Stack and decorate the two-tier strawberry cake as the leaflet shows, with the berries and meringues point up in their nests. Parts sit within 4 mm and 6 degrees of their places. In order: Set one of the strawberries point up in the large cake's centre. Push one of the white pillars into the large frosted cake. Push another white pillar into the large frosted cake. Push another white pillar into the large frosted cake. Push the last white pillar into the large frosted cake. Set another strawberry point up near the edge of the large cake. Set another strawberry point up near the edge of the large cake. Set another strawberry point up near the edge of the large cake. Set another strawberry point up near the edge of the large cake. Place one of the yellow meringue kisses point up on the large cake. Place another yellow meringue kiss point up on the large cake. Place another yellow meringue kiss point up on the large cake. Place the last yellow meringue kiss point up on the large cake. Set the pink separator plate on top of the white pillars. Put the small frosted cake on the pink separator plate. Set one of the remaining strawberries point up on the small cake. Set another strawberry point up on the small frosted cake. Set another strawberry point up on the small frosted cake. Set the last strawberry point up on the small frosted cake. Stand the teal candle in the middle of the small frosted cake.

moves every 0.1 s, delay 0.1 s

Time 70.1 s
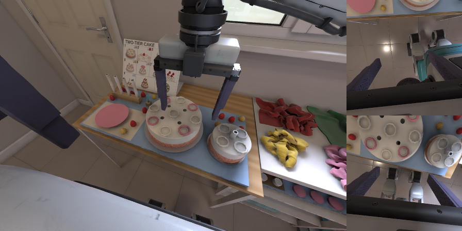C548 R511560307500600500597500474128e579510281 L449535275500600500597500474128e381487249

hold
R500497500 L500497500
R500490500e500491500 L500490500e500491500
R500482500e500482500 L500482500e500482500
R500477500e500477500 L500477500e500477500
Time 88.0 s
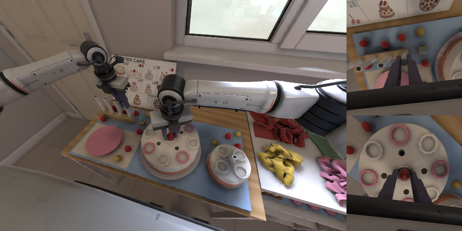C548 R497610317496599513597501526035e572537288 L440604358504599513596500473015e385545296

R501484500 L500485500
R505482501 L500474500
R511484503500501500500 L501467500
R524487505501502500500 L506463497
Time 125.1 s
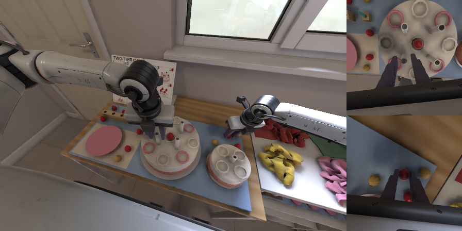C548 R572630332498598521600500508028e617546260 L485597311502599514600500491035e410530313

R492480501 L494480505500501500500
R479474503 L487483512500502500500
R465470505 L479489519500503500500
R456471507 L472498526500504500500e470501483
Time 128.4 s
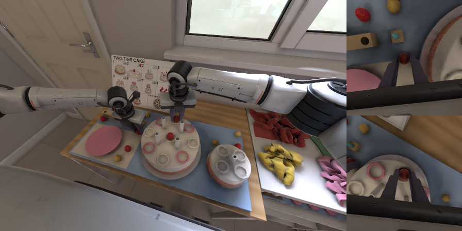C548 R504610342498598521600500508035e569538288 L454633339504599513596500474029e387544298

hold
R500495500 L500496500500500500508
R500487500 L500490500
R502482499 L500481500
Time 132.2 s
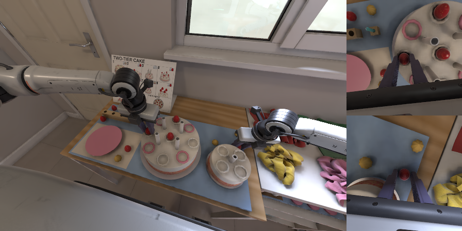C548 R579632317502598521600500491035e625546249 L473609324504599513596500474029e396536306

hold
hold
hold
R500499500 L500498500
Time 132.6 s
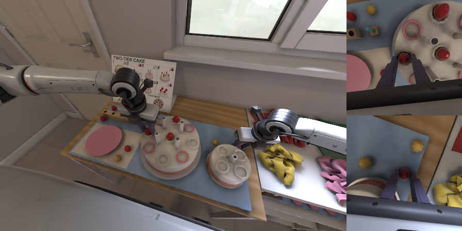C548 R579632317502598521600500491029e625546249 L473609324504599513596500474036e396536306

R500494500 L500491500
R500486500 L500484499
R499477500 L496482498499501500500
R496471500 L491484496499502501500
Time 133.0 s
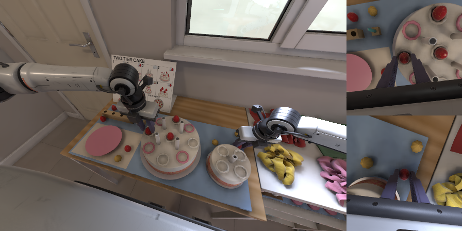C548 R579628317502598521600500491029e626543248 L473605324504599513596500473036e395534305

R488464499500499500500 L480489493497504501500
R479460498500498500500 L470496489495506502500
R469462497500497500500 L462506486495507502500
R463468496499497500500 L459516485495507502500
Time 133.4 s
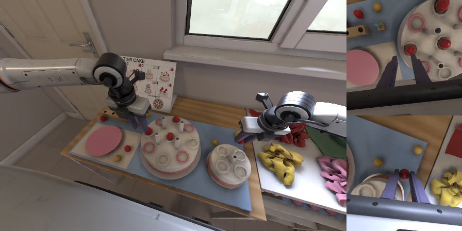C548 R574614316502598521600500492029e625539249 L465601321503600509595500468036e389533300

R459474496499496500500 L462527486495506502500
R455479496500496500500e480486527 L469534489495506502500
R453485495500496500500 L479536492496504502500
R452489495500496500500 L488534496498502501500
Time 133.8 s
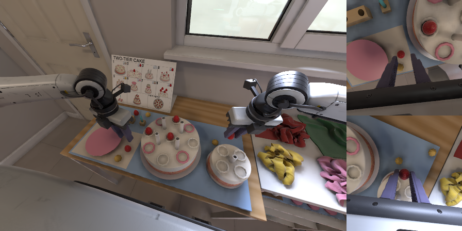C548 R556602315501598521600500498029e619533259 L449612315501600502591500459036e378537288

R452494496500496501500 L495527498
R451497496500496501500 L498519499
R453503495500496500500 L500510500
R457508496500496500500
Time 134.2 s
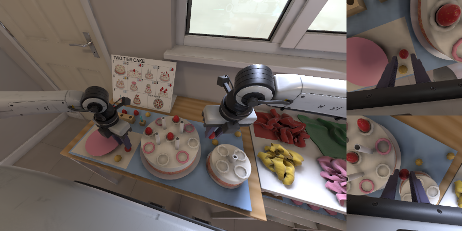C548 R532599312499598521600500504029e602531275 L445624314500600500590500457036e377541287

R470511497500497501500
R484510498500498501500
R494509499
R498508500
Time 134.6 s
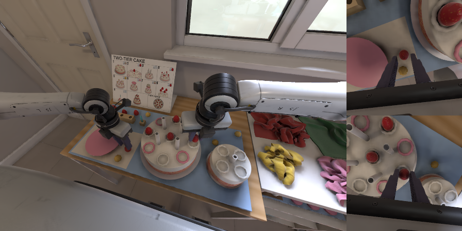C548 R521603311499598521600500508029e595533279 L446624314500600500590500457036e377541287

R500505500
hold
hold
R500500500
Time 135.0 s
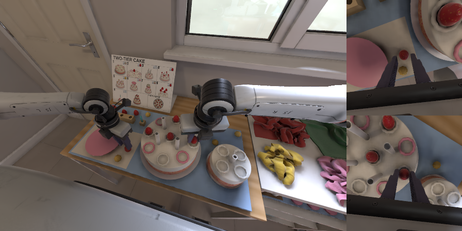C548 R521605311498598521600500508029e595534279 L446624314500600500590500457036e377541287

R500501500 L500502500
R500506500 L499512500
R500510500 L499522501
R500509500 L500521501e504502505
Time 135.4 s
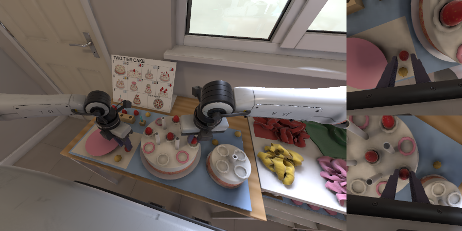C548 R521608311498598521600500508029e595535279 L445629314500600500590500457036e378542287

R500506500 L500513500
R500503500 L500505500
hold
hold
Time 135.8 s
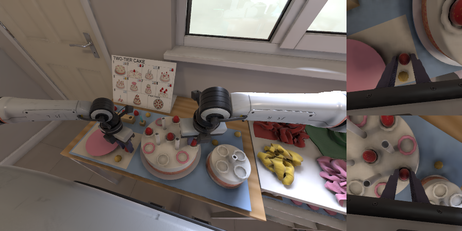C548 R521610311498598521600500508029e595536279 L445633314500600500590500457036e379543288

R500500500500500500507 L500500500501500500491
hold
hold
hold
hold
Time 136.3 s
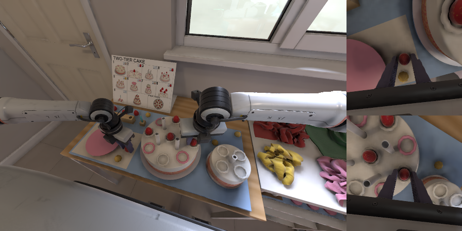C548 R521610311498598521600500508036e595536280 L445633314500600501590500457031e378543288

hold
R500499500 L500499500
R500491500 L500493500
R501483500 L500486500
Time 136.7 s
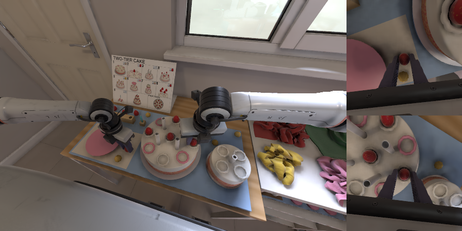C548 R521608311498598521600500508036e595536279 L445632314500600500590500457029e378543288

R503480501 L501477499
R507481503499501500500 L504470498499501500500
R516484506498503500500 L511463495499503501500
R525488509497504500500 L519459492500504501500
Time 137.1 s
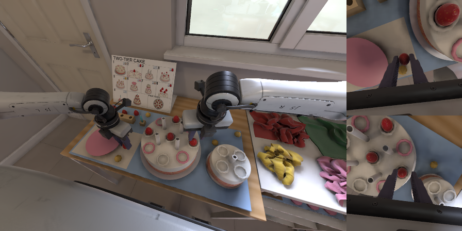C548 R525600312498598519600500506036e598531278 L448620313500600500589500455029e378540288

R534498513496505500500 L528462487500506500500
R539506515495506500500 L535468484500508500500
R540516515495506500500 L540476482499509500500e531489532
R538523515495506500500 L542482481499509500500e538487534
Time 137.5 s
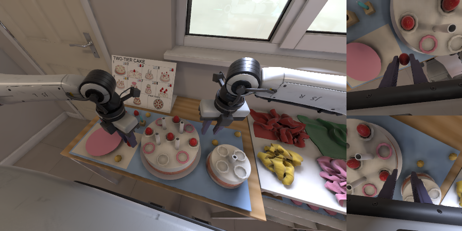C548 R540602318499599513600501498036e606533272 L462605307500600501584501446029e387535299

R533531513496505500500 L544489480500510500500
R527535510497504499500 L545494479500510500500
R518535507498503499500 L545500478499510499500
R510531504499502500500 L543504480499509499500
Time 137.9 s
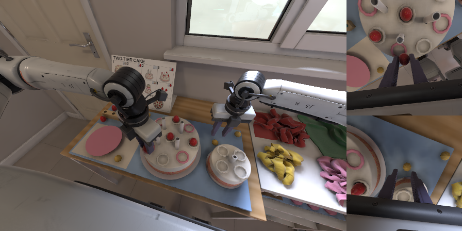C548 R551614323500600507600500492036e609538270 L479602299499600501576501435029e403532310

R504525502 L531507486500507499500
R502519501 L517508492500504499500
R500509501 L507508497
L502507500
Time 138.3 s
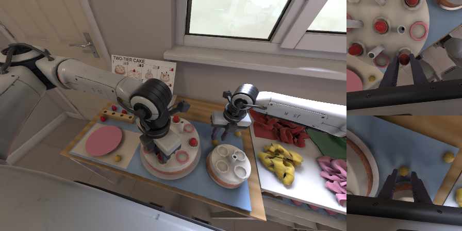C548 R553625323500600507600500491036e608544270 L491605293500600500570501429029e420534317

L500504500
R500500500
hold
hold
R499512499 L500505500
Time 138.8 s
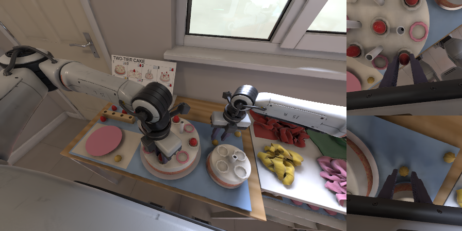C548 R553625323500600507600500491036e608544270 L491606293500600500570500429029e419535317

R499524498 L500510500
R500522499 L500510500
R500512500 L501506500
R500505500 L500503500
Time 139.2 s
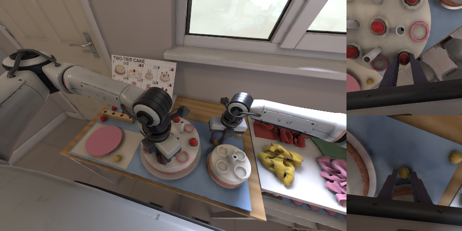C548 R553632323500600507600500491036e608548270 L491609293500600500570500429029e419537317

hold
hold
R500500500500501499490 L500500500500500500507
hold
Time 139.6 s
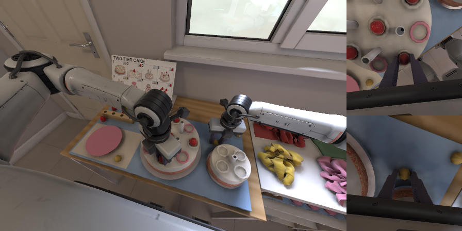C548 R553633323500600507600500491036e607548270 L491610293500600500570500429029e419537317

R500500500500500500500
hold
R500499500 L500498500
R500495500 L500490500
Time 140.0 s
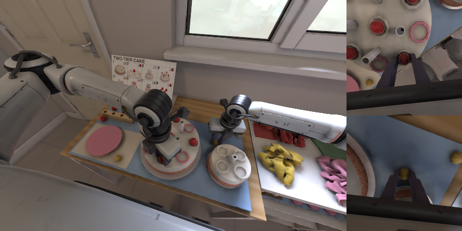C548 R553633323501600507600500491029e607548270 L491610293500600500570500429036e419537317

R500490500500500500495 L500480501
R500486500 L499470503e499480498
R499483500 L497465507500499500500
R498479501 L494465515500497500500
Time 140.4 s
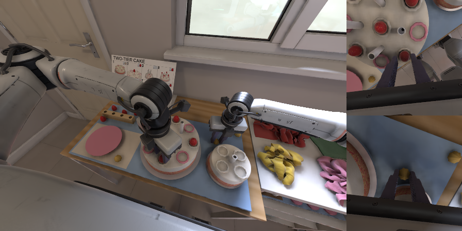C548 R553628323501600507600500491029e608546270 L490600294500600501570500429036e418530316

R496476501500501500500e500485502 L492470524500495500500
R492472502500503500500 L488479534501493500500
R487471502500504500500 L485488541501492500500
R480473504500505500500 L483498545501491500500
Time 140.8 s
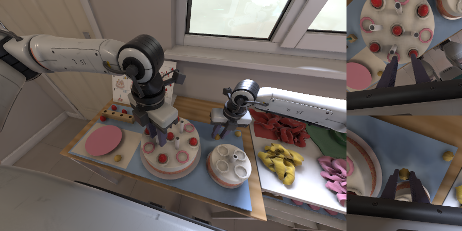C548 R550617324501600507599500487029e607539271 L486588306501600501576500435036e410526313

R475476505499507500500 L482506547501491499500e482504492
R472479505499508500500 L482512548502491499500
R470482506500509500500 L482516547502491500500
R469486506501509500500 L483520545502491500500
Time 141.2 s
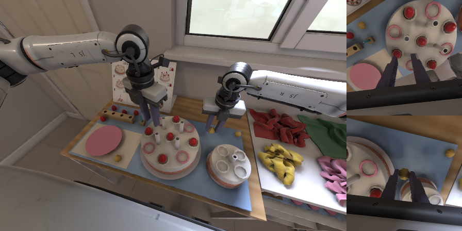C548 R540607325502600506597500477029e598535278 L478591327501600502584500446036e403530310

R468489506501509500500 L484521544502491499500
R468494506500509500500 L484523543502492499500
R469498506500509501500 L484525543502492500500
R476501505500507501500 L485527542502492500500
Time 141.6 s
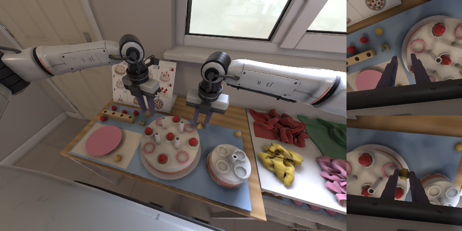C548 R526603328503600506593499464029e586533284 L471601346502600504590500457036e403535310

R484503503500504500500 L486528541502492499500
R491504502500503500500 L486530540502492499500
R495505501 L487532537502493500500
R497505501 L491529528502495500500
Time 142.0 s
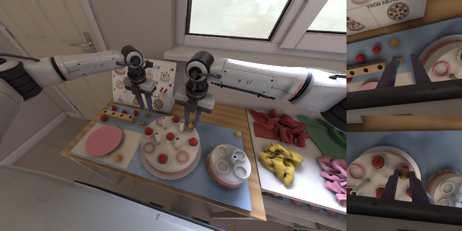C548 R519604329503600506590500457029e581534286 L464614363502600505595500469036e406541312

R499505500 L495524518501497499500
R500503500 L498517509501498500500
L501513503
L502507500501500500500
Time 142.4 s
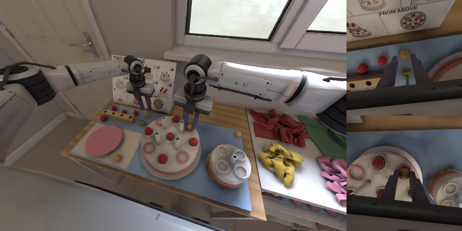C548 R519606329503600506590500457029e580535286 L462623370501600506596500473036e409544313

Le499496500
hold
hold
R500505500 L500512500
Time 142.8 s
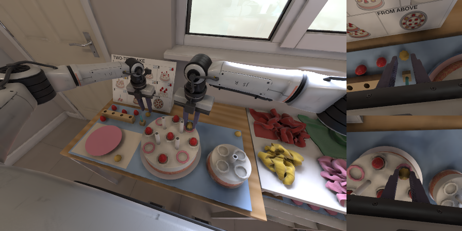C548 R519605330503600506590500457029e580535286 L462624370502600507596500473036e409543313

R499510499 L499524500
R499510500 L499522500
R500506500 L500512500
L500505499
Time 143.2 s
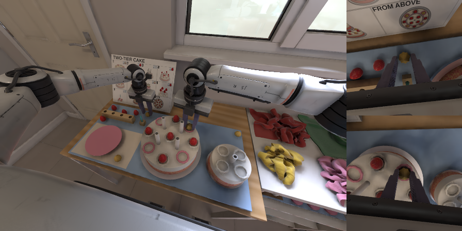C548 R518608329503600506590500457029e580536286 L461631370502600506596500473036e410546313

hold
R500501500
R500501500500500500510 L500500500500500499490
R500500500500500500507
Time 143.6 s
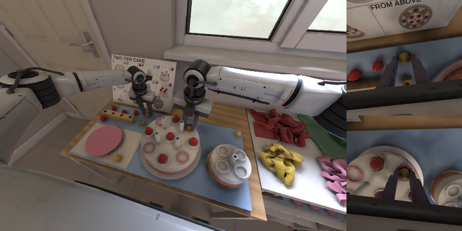C548 R519609329503600506590500457029e580537286 L461632370502600507596500473036e409547313

hold
hold
hold
hold
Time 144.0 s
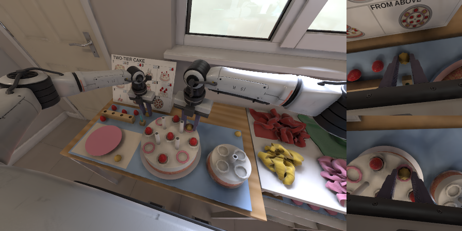C548 R519609329503600506590500457036e580537286 L461632370503600507596499473029e409547313

R500499500 L500499500
R500492500 L500493500500500500496
R501485500 L501486500
R506484500 L502478499
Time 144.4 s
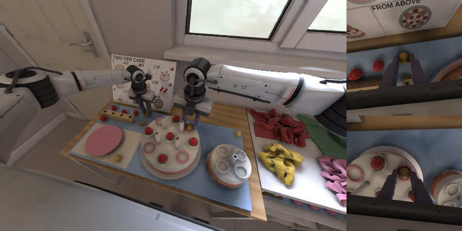C548 R519606329503600506590500457036e581535286 L462629370503600507596499473028e409545313

R513486501501498500500 L503472496500499501500
R526490503501496500500 L508465489500498501500
R539493504501494499500 L514462481500497500500
R547499504501493499500 L520465473499496500500
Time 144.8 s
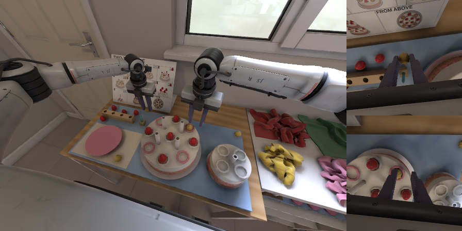C548 R529601331503600508593500462036e589533282 L465615365502600508597500476028e407539312

R549504504501493500500 L524470468499495500500
R550509504501493500500 L527477465499494500500
R549511505502493499500 L528482463499494500500
R549513504501493499500 L528488463499494500500
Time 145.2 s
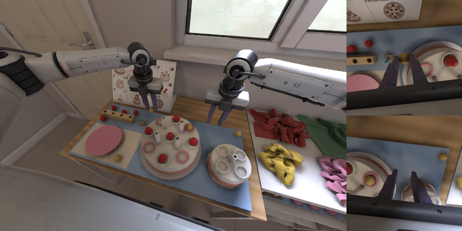C548 R551604333502599511596501473036e604535274 L476604350501600507599500484028e408535313

R548514504501493499500 L526494465500494500500
R548516505502493499500 L518501475499496500500
R546518505502493499500 L510505487499498500500
R545521504501493499500 L504507495
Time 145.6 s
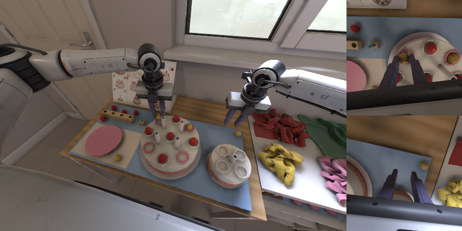C548 R572611335502599513599500483036e614538265 L485603340501600507600500490028e412535314

R543523504501494499500 L501507498
R531522502501496500500 L500504500
R518518502501498500500e504505494
R508514501e500502500
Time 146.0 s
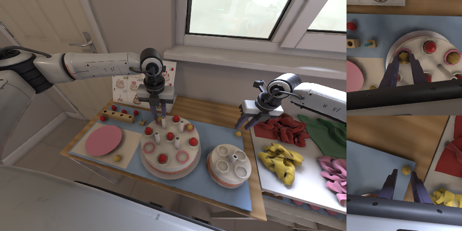C548 R586621336501599514600500490036e618542260 L485606339501600507600500490028e412536314

R502511500
R500507500
hold
hold
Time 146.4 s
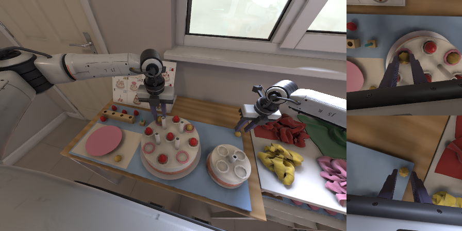C548 R586624336501599514600500490036e618543260 L485606339501600507600500490028e412536315

L500500500
R500502500500499500500 L500501500
R500513499 L500506500
R499523499 L500511500
R499521499 L500510500
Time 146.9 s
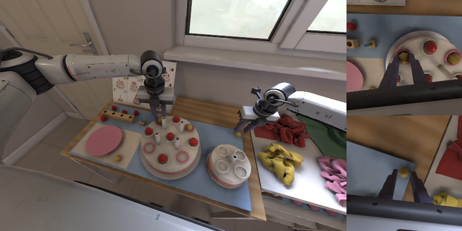C548 R586629336501599514600500491036e617546260 L485608339501600507600500490028e412537315

R500513499 L500507501
R501505500
R500502500 L500501500
hold
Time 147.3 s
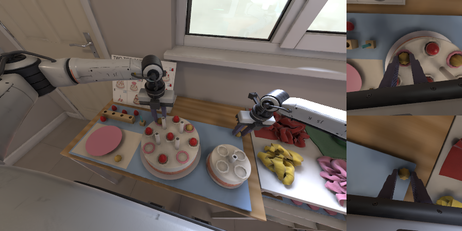C548 R586633336501599514600500491036e617547260 L485610339501600507600500490028e412538315

R500500500500500500490 L500500500500500500510
L500500500500500500507
hold
hold
hold
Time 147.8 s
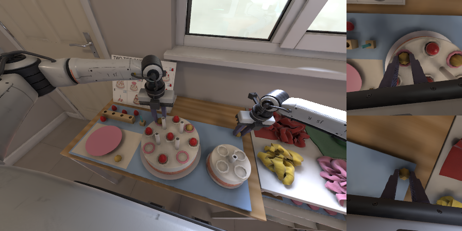C548 R586633335501599514600500491028e617547260 L485610339501600507600500490035e412538315

R500500500500500500496
R500499500 L500499500
R500494500 L500493499
R499488500 L498485499
R497484498500499500500 L493482495
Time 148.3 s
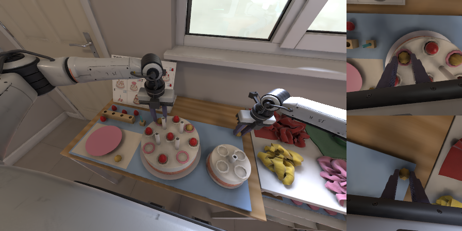C548 R586630336501599514600500491028e617546260 L485607339501600507600500490035e412536314

R492483496 L485483489499501500500
R480478490500497500500 L474485480497503500500
R468473483499496500500 L463486472496504501500
R462471480499495500500 L458491468496505501500
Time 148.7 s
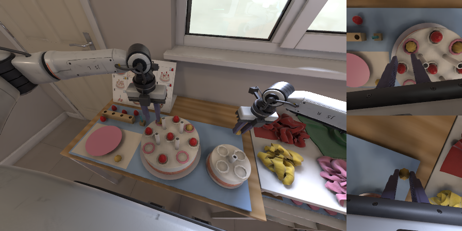C548 R578621331501599514600500495028e618542260 L474600331501600504599500487035e401534309

R459474479499495500500 L457496467495505501500
R458477479500495500500 L457501467495504501500
R457479479500494500500 L457506467495504501500e463502465
R457480478499494501500 L458513468495504501500e467502463
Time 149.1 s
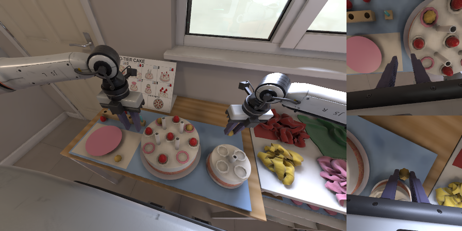C548 R560610322500599515600499503028e616537263 L455600317500600498598499480035e384535295

R456481478499494501500 L460519470496504501500
R456483477499494500500 L465527473496504501500
R456483477500494500500 L470534477497503501500
R455485477500494501500e477490519 L479536485498502501500
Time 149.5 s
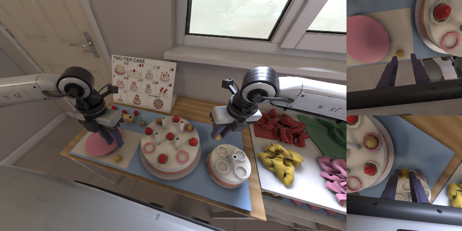C548 R541602312499599514599499512028e609534269 L440611305499600493597499475035e372537279

R455488477499494501500e474490520 L488534492499501501500
R454491477499494500500e471491521 L495528496
R454495477500494500500 L499520499
R458501478500495501500 L500510500
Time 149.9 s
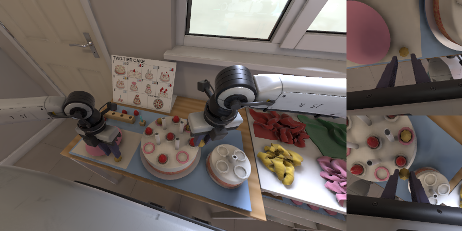C548 R521598302498599514598499521028e596530279 L437624302498600492597500474035e371540277

R465508481500496501500 L500503500
R476513487500497501500
R487514494500498500500
R495513498
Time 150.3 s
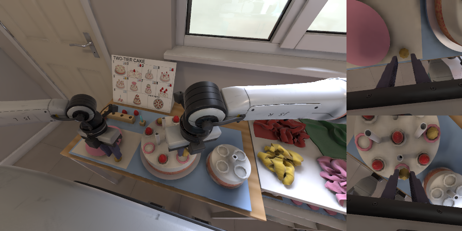C548 R510603296497599514597499525028e587532283 L437624302498600492597500474035e372540277

R498512499
R499507500
hold
hold
